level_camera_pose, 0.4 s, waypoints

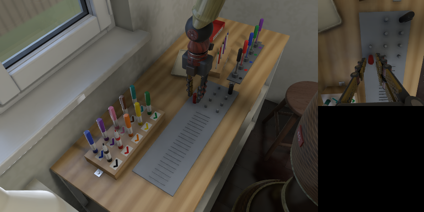R 95 701 661, 1 100 0, 83 -1 -56, 28. Camera 755, -4 76 65, 100 6 0
R524675415501600500583499444028

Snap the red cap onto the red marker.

R524677415500600500583500445000
